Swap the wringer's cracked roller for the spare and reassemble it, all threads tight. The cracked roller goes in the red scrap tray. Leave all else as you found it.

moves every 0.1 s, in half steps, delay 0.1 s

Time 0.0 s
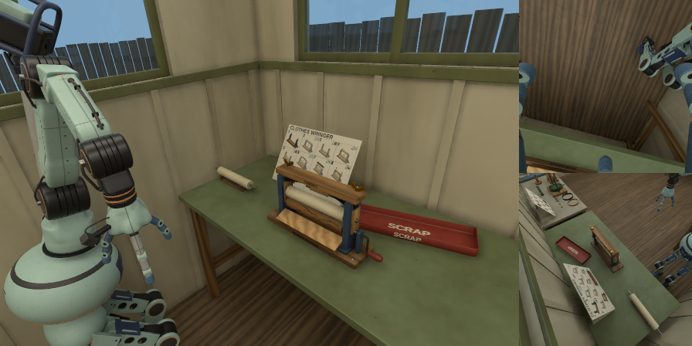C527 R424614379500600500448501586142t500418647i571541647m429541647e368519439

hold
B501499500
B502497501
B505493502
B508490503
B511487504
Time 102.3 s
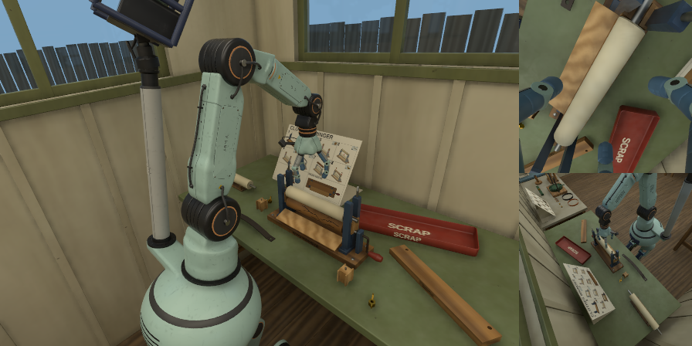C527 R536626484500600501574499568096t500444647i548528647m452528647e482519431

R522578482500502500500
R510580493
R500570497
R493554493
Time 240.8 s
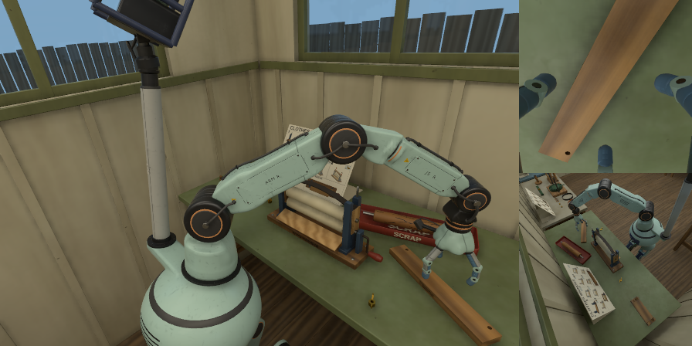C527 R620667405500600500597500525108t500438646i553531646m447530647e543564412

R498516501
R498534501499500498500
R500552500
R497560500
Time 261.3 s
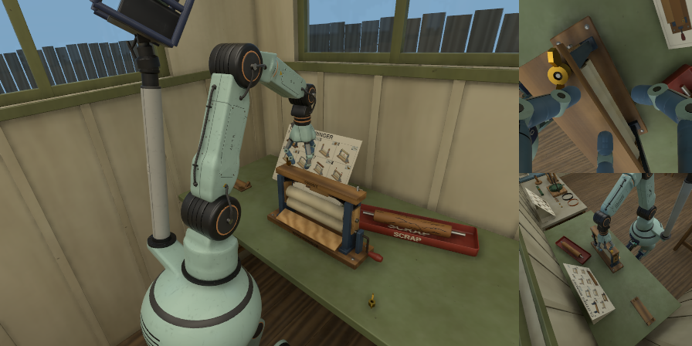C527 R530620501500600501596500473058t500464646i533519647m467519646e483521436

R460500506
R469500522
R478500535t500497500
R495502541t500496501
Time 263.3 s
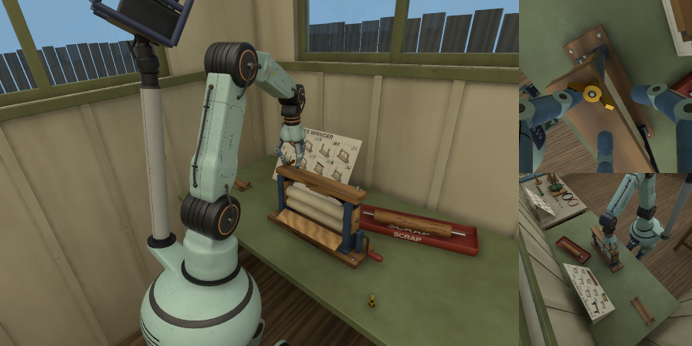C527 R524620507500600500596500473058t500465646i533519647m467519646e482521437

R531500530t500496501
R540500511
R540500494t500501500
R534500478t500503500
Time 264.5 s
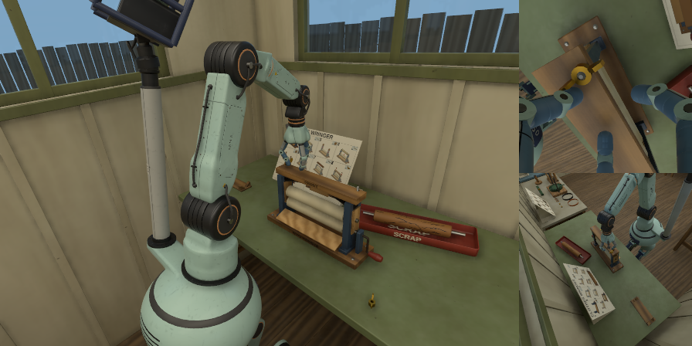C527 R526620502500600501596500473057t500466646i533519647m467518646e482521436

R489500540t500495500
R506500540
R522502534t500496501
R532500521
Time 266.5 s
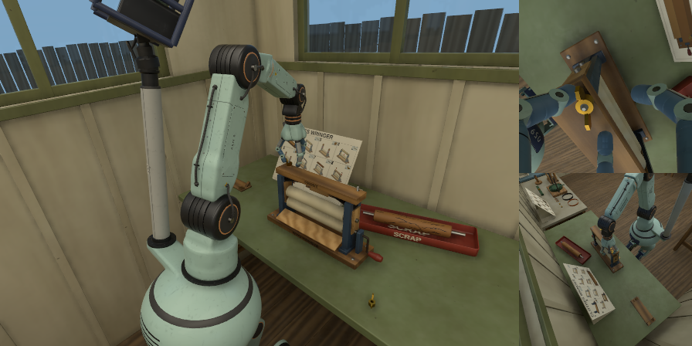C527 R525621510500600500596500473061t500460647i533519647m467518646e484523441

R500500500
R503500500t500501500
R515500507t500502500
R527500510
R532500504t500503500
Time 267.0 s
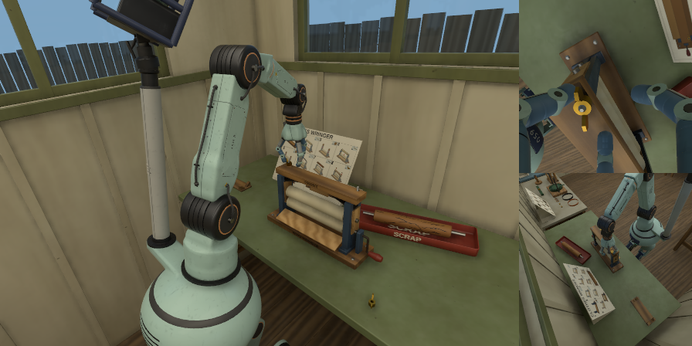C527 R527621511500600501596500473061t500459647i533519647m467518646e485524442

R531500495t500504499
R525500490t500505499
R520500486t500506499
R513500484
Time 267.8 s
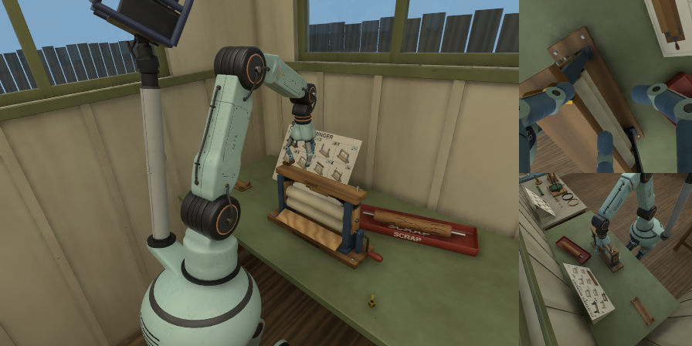C527 R534621509500600501596501472064t500456647i533519647m467518646e487524442

Rt500514497
Rt500516497
Rt500516497
Rt500517497
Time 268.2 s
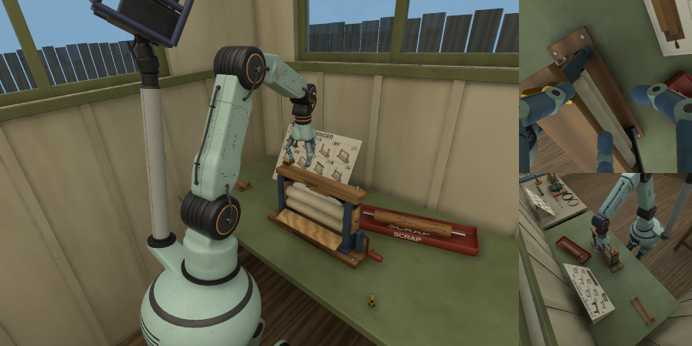C527 R534621508500600501596500472063t500457647i533519647m467518646e487524441

R503500490t500518496
R500500500t500519496
R497500510
R495498511t500516496
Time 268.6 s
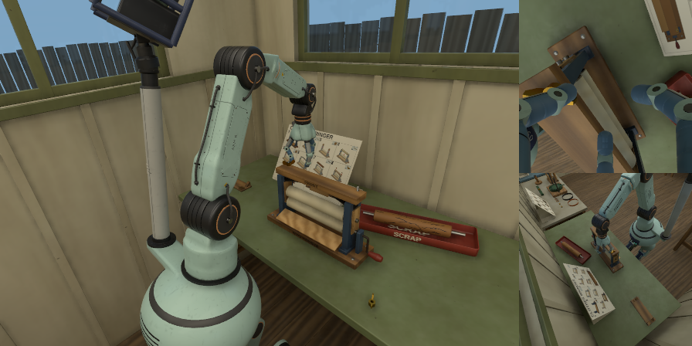C527 R533621509500600501596500472060t500462647i533519647m467518646e487524442

R491494509t500509497
R492478506t500496501
R497462502t500488503
R503446490500498500500t500487503
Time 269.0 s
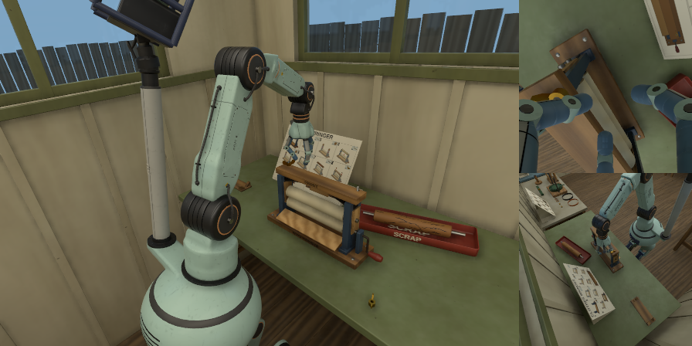C527 R532617511500600501596500473052t500474644i533519647m467518646e486524442

R507440475500496500500t500491502
R514456451500492500500
R519484427500486500500
R526506403498480501500
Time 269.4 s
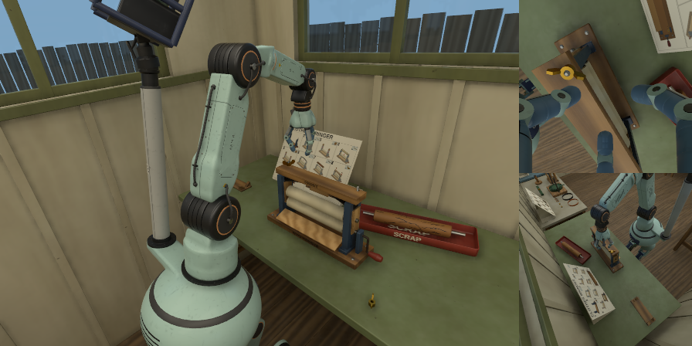C527 R534608505500600501597500476059t500463646i533519647m467518646e484521437

R532516389498474501500
R535522380498470501500
R535524380499466498500
R535524377499464498500
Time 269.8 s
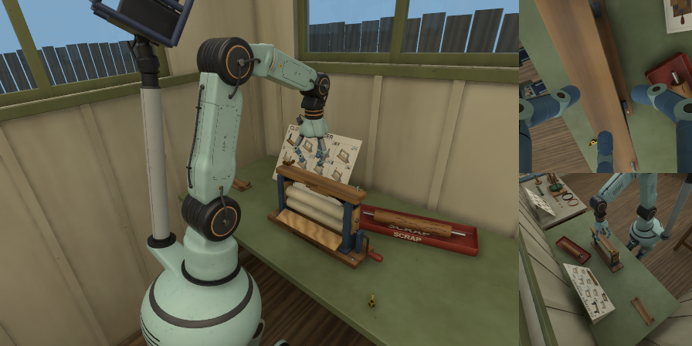C527 R542611479499600501600501498059t500463647i533519647m467518646e478517426

R535524380497462500500
R536524378497460500500
R536524378497460500500
R536524381497462500500
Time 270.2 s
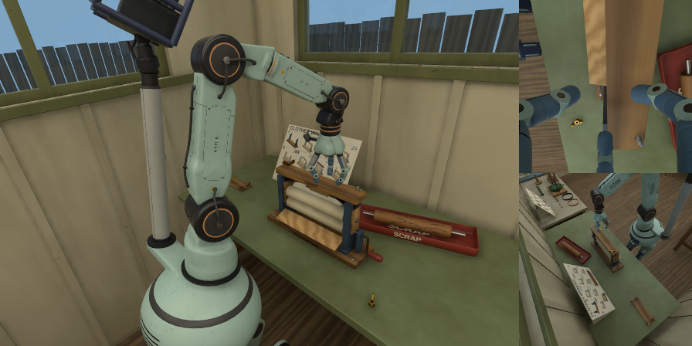C527 R549615456500600501597500522059t500463647i533519647m467518646e476517423

R533526388497464500500
R530540398497468500500
R527556410497472500500
R525576418497476500500
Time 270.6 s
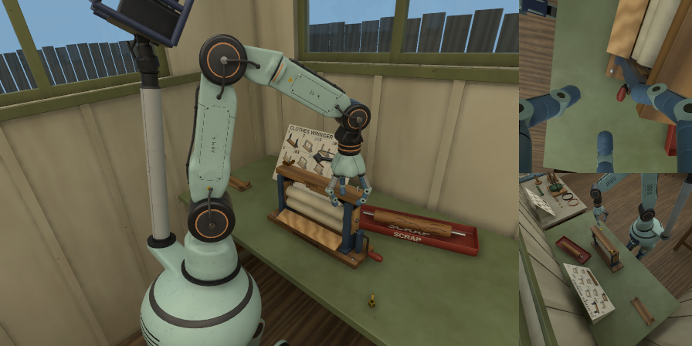C527 R556622432500600501588500547059t500463647i533519647m467518646e480517422

R525590421499480498500
R525600421499480498500
R524602424497482500500
R522602428497484500500
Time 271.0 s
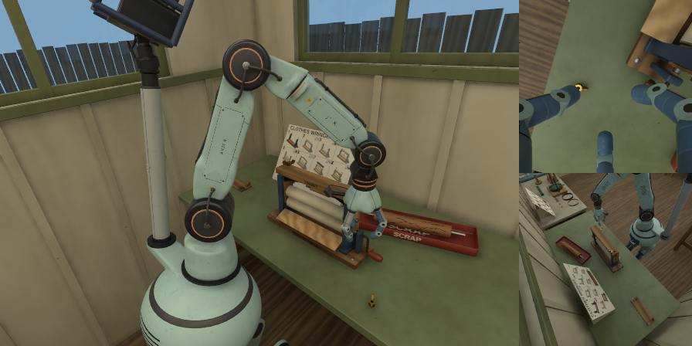C527 R562643412500600500578500563059t500463647i533519647m467518646e499523419

R521602433499488498500
R517594448499492498500
R512584462499494498500
R509568474499496498500
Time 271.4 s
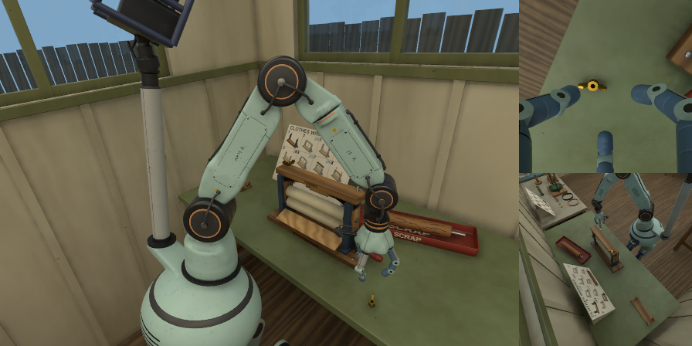C527 R566663399499600500573501569059t500463647i533519647m467518646e516533413

R506548484499498498500
R503526490
hold
hold
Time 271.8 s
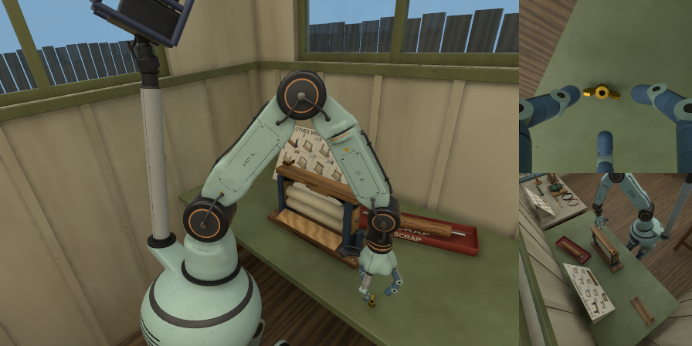C527 R567672396500600500571500570059t500463647i533519647m467518646e521537412

hold
R502504499500510500500
R499510496500520500500
R499526496500520500500
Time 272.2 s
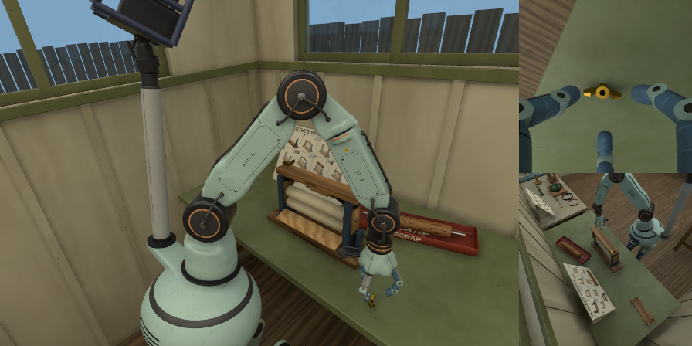C527 R567673396500600500575500566059t500463647i533519647m467518646e521537411

R500542497500512500500
R502544499
R502538499502502499500
R500520500
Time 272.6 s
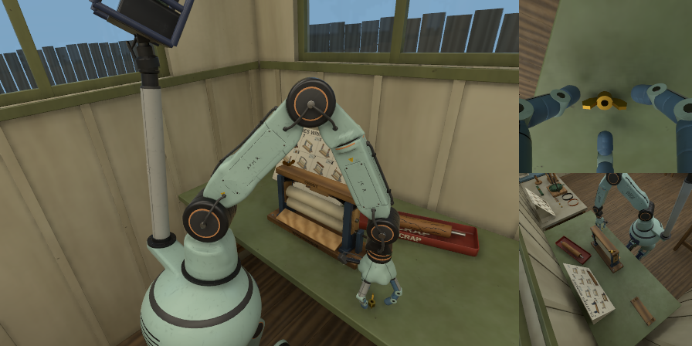C527 R567680395500600500580500560059t500463647i533519647m467518646e526541411

R500506500
hold
hold
Rt500512500i489494500m510495500
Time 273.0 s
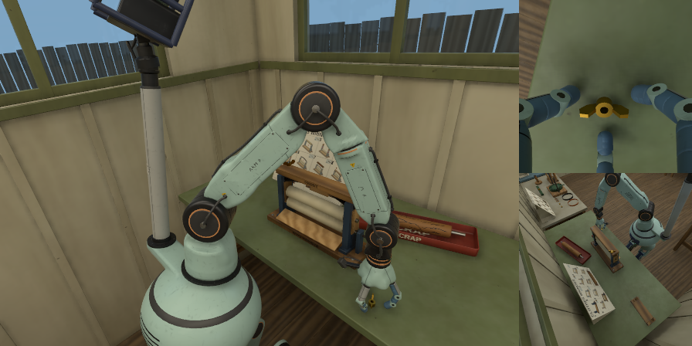C527 R567682395500600500580500560059t500463647i533519647m467518646e527543410

hold
Rt500512500i489494499m510494500
Rt500512500i488493499m510494500
Rt500512500i489494500m510494500
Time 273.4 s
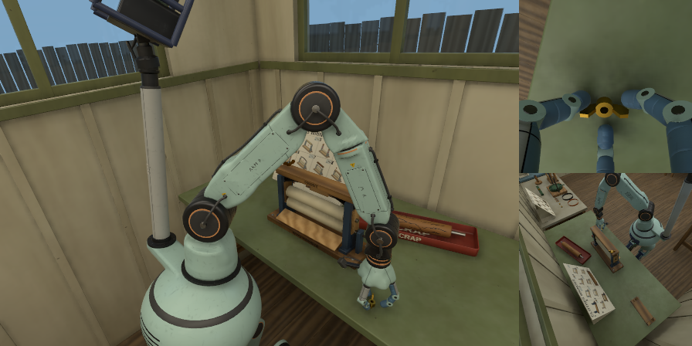C527 R567682395500600500580500560032t500477647i521512647m478512647e527543410

Rt500511500i490494500m510494500
Rt500506500i495497500m505498500
Rt500502500i496497500m502499500
Rt500504498i494497497m506497497
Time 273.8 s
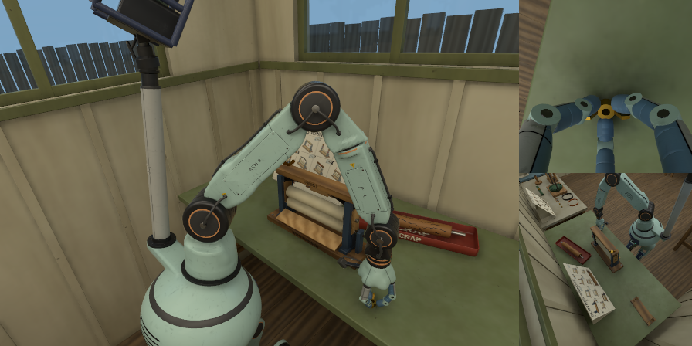C527 R567682395500600500580500560016t500485647i514508647m485509647e527543410

Rt500508495i489494494m511494494
Rt500510494i488493492m513492492
Rt500509495i489494493m512493493
R500492500
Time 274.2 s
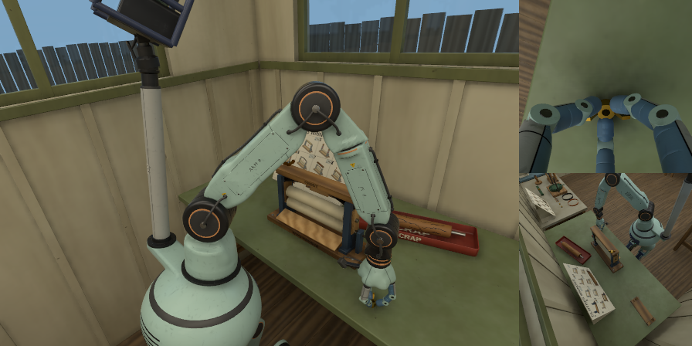C527 R567682395500600500580500560013t500487646i512507647m486508646e527543410

R500476500i488494493
R499452498t500509496
R499430498
R498414501i487493493m512493493
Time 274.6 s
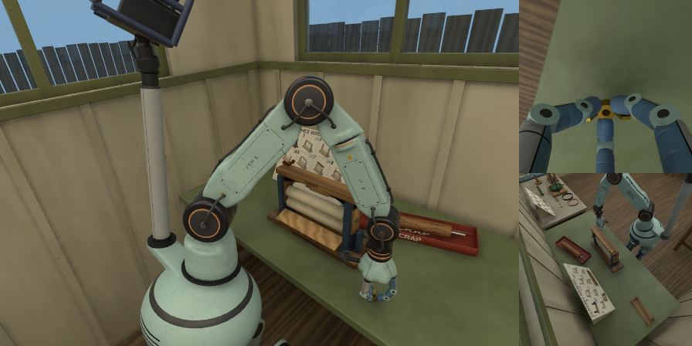C527 R567673395501600500580499560013t500487646i512507646m486508646e521537411

R498406504498500501500t500510495m513492493
R500404517
R503404542m513493493
R504406561
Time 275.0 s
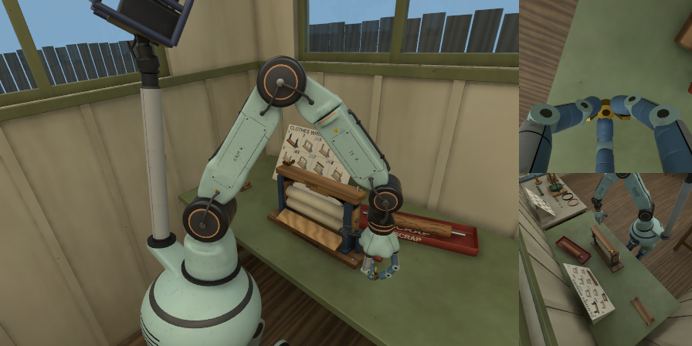C527 R567655398501600500580500560013t500487646i512507646m486508646e511529414

R505402570
R506398574
R505396575
R505406580
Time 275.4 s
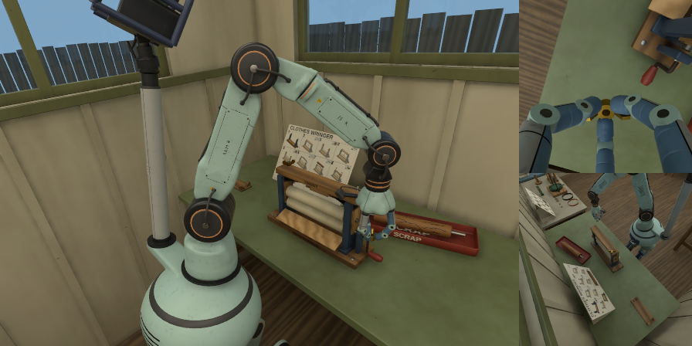C527 R568630415501600499580500560013t500487646i512507646m486508646e493521421

R507422589
R509442599
R509456609
R508468607
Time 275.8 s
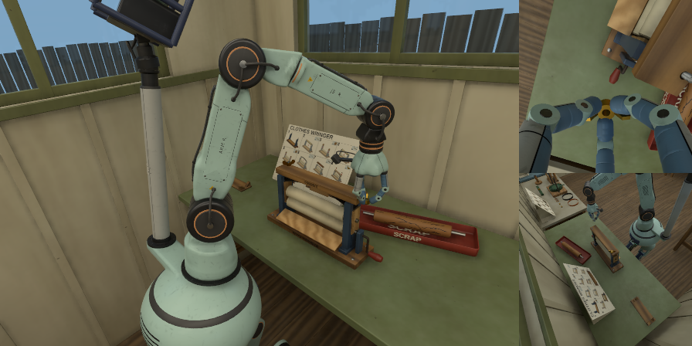C527 R569617433500600499580500560013t500487646i512507646m486508646e489520423

R507478596
R506494574
R505510545
R503514525
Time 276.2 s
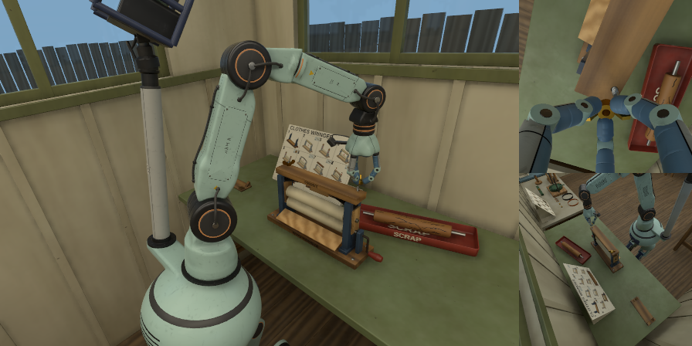C527 R570614451500600499580500560013t500487646i512507646m486508646e491521427

R501508509
R501502502502500499500
hold
R500500500
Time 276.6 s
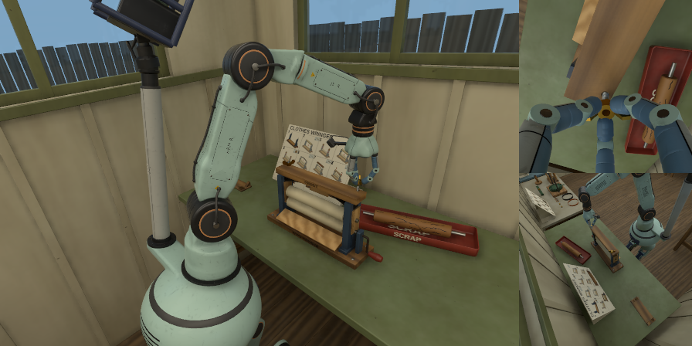C527 R570615453500600500580500560013t500487646i512507646m486508646e492522428

R498502501
R497506500503500500500
R497510500504500502500
R499514498
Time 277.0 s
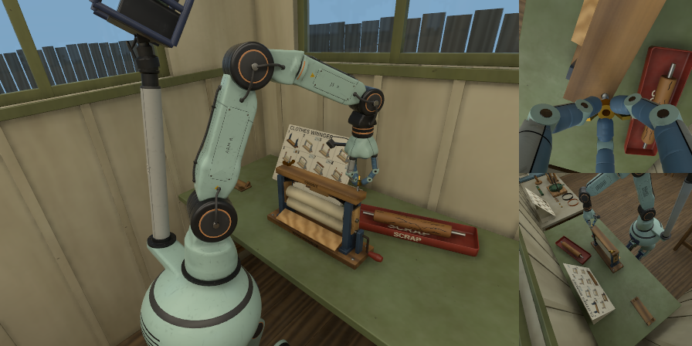C527 R570616453500600501580499560013t500487646i512507646m486508646e492522428

R500518500
R500520500
R500516500500512500500
R500508500500534500500
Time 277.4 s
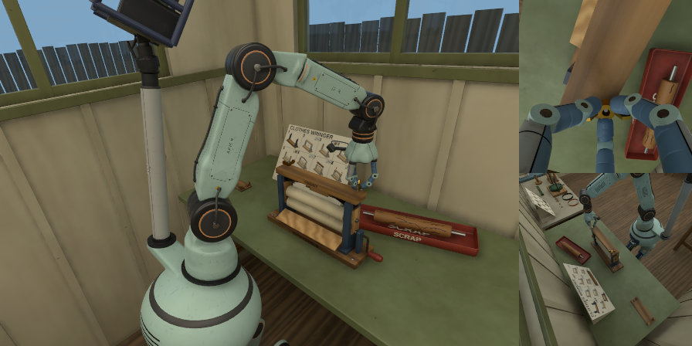C527 R570620453499600502581499559013t500487646i512507646m486508646e493522428

R501502502500562500500
R502502503500590500500
R502502503500606500500i485495492m512492493
R502502503500612500500
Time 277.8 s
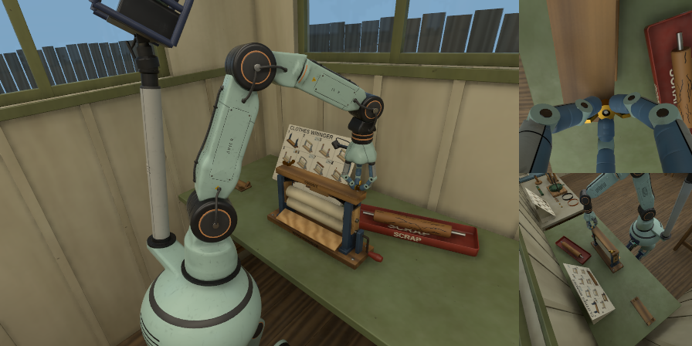C527 R570621453500600502600500500013t500487646i513506646m487508646e493522428

R504502502500588500500
R503502500500542500500
Ri486496493m512492493
hold
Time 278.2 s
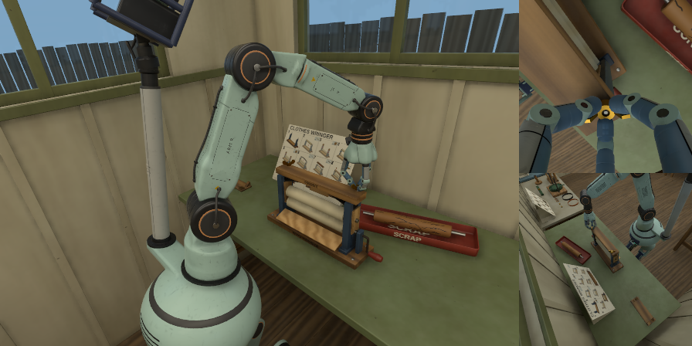C527 R570621453501600502592500461013t500487646i513506646m486508646e493522428

hold
Rt500505498i493498497m506496497
Rt500499500i500499500m501500500
Rt500498500i502501500m498501500
R501502502t500496500i504502500m497502500
Rt500489500i509507500m491506500
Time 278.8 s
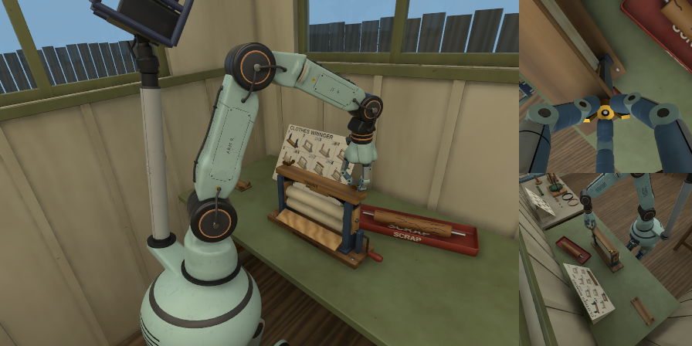C527 R570621453501600502592500461017t500484646i514506646m484508646e493522428

Rt500476500i519513500m479513500
Rt500481500i516511500m483510500
Ri511507500m490506500
Rm498501500
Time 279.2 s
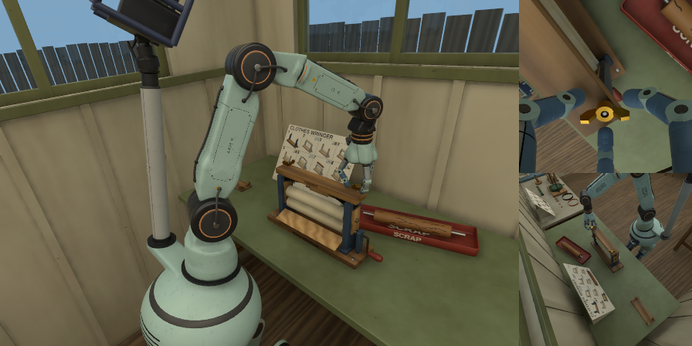C527 R570621454501600502592500461053t500465647i528516646m469518646e493522428

hold
hold
hold
R528494502497500500500
R555488505496500501500
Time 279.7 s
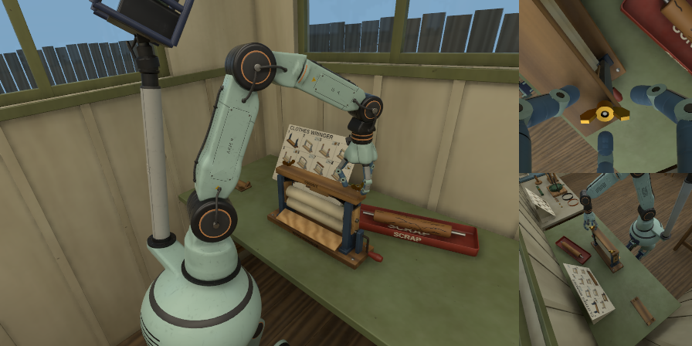C527 R570621454501600502592500461059t500462646i532518646m467519646e493522428

R560492502
R549498492
R532500480
R522500469
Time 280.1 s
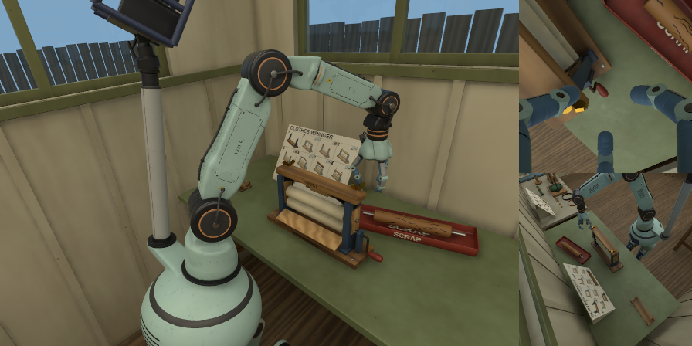C527 R582619453500600500592500461059t500462646i532518646m467519646e502527430

R508500463
R491502460t500503500
R475502469
R463500479t500502500
